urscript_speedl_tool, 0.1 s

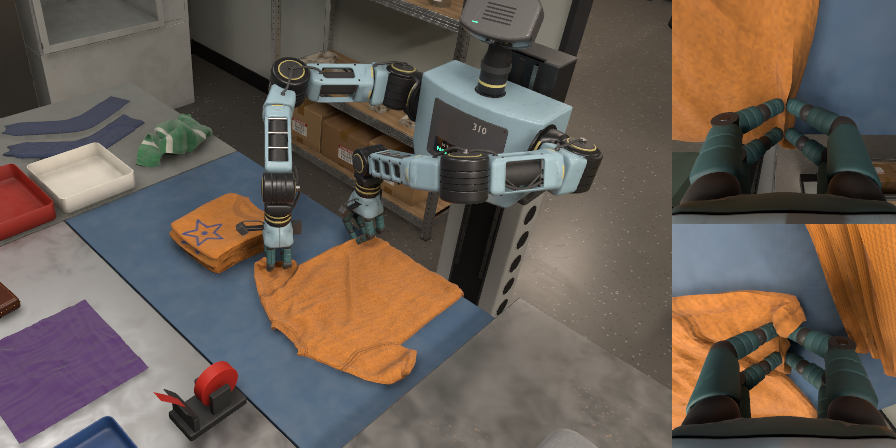R -73 978 1136, -1 100 5, -19 -5 98, 1, tips 18 -11 128, 19 6 127, -19 8 127, -19 -9 127. L 130 979 1255, 0 100 0, -71 0 71, 0, tips 18 9 127, 19 -7 127, -19 -8 127, -19 8 127. Base. Camera 994, 4 60 80, 100 -7 0

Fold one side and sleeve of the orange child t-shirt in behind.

speedl(in_tool([0.000, -0.005, 0.003, 0.00, 0.00, 0.00]), a=5) # right
rq_move(255) # right
set_thumb([0.000, 0.015, -0.002]) # right
set_index([0.000, -0.013, -0.006]) # right
set_middle([0.000, -0.011, -0.005]) # right
set_ring([0.000, 0.017, 0.002]) # right
speedl(in_tool([-0.002, -0.007, 0.002, 0.00, 0.00, 0.00]), a=5) # left
rq_move(255) # left
set_thumb([0.000, -0.010, -0.007]) # left
set_index([0.000, 0.019, -0.007]) # left
set_middle([0.000, 0.016, -0.011]) # left
set_ring([0.000, -0.013, -0.007]) # left
set_base([0.000, 0.000, 0.00])
